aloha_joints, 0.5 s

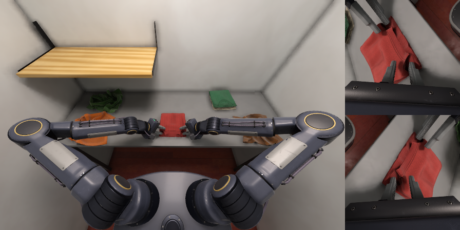R joints 47 50 58 129 -92 20 -60, 414 -67 837, 31 59 -74, 57 51 65, 28. L joints 51 56 64 128 -92 28 -63, 415 67 838, 31 -59 -74, -57 51 -65, 28. Torso joints 462. Base. Head 0 52. Camera 48 0 1469, 61 0 -79, 0 -100 0
[0.890, 0.980, 1.117, 2.240, -1.606, 0.482, -1.097, 0.26, 0.821, 0.879, 1.005, 2.248, -1.604, 0.355, -1.044, 0.26, 0.462, 0.000, 0.000, 0.000, 0.000, 0.908]

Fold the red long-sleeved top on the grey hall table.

[0.949, 0.909, 1.168, 2.293, -1.564, 0.476, -1.010, 0.26, 0.877, 0.800, 1.051, 2.303, -1.557, 0.345, -0.964, 0.26, 0.462, 0.000, 0.000, 0.000, 0.002, 0.906]
